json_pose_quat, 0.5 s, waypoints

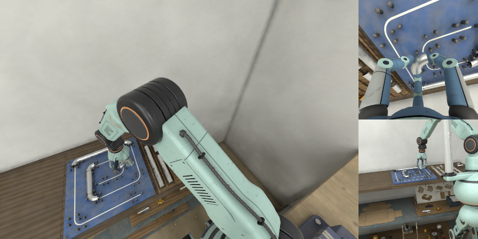R 481 267 862, 6 5 -100, 74 67 8, 25, tips 0 -19 145, 19 10 146, -19 10 146. Base. Camera 45 173 1528, 63 -32 -71, -45 -89 0
{"arm": {"position": [0.481, 0.267, 0.862], "rotation": [0.018, 0.404, 0.914, 0.033], "gripper": 0.025, "thumb": [0.000, -0.019, 0.145], "index": [0.019, 0.010, 0.146], "middle": [-0.019, 0.010, 0.146]}, "base": [0.000, 0.000, 0.000]}

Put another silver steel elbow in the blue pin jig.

{"arm": {"position": [0.468, 0.293, 0.857], "rotation": [0.013, 0.381, 0.924, 0.039], "gripper": 0.010, "thumb": [0.000, -0.014, 0.143], "index": [0.009, 0.005, 0.141], "middle": [-0.009, 0.006, 0.141]}}
